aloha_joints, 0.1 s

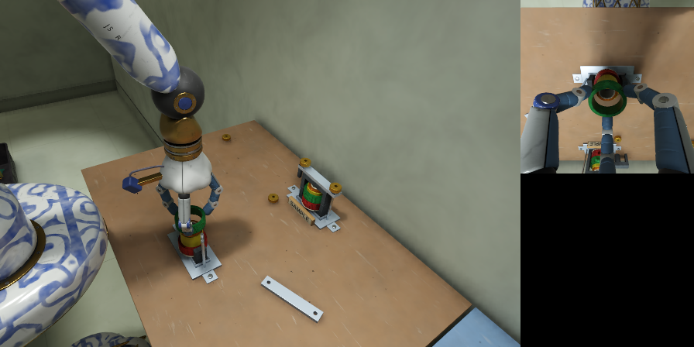R joints 18 13 8 134 -4 33 -68, 369 -60 956, -1 0 -100, 49 87 0, 52, tips 0 -34 146, 30 17 146, -29 17 146. Torso joints 582. Base. Camera 216 -487 1430, 45 63 -64, 84 -54 6
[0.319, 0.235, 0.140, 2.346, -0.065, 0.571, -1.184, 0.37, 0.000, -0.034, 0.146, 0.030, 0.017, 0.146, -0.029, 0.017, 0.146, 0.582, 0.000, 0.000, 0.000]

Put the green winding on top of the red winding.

[0.318, 0.244, 0.138, 2.347, -0.068, 0.560, -1.181, 0.26, 0.000, -0.023, 0.143, 0.017, 0.010, 0.142, -0.016, 0.009, 0.141, 0.582, 0.000, 0.000, 0.000]
